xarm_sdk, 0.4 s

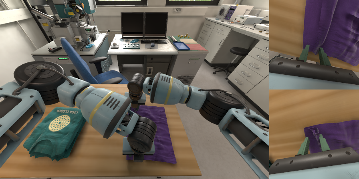R 523 9 27, 3 8 -100, 0 -100 -8, 34. L 292 -3 26, -4 9 -100, 1 -100 -9, 34. Base. Head 0 45. Camera 194 2 516, 71 0 -70, 0 -100 0
right.set_servo_cartesian([523.5, 8.5, 26.5, -175.2, -1.7, -0.2])
right.set_gripper_position(262)
left.set_servo_cartesian([291.9, -3.1, 25.7, -174.8, 2.1, 0.7])
left.set_gripper_position(260)
base.move(0.0, 0.0, 0.0)
head.move(0.1, 44.8)

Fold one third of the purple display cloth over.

right.set_servo_cartesian([523.5, 7.6, 26.5, -175.5, -1.7, -0.2])
left.set_servo_cartesian([292.2, -4.1, 25.8, -175.1, 2.1, 0.6])
base.move(-0.1, 0.0, 0.0)
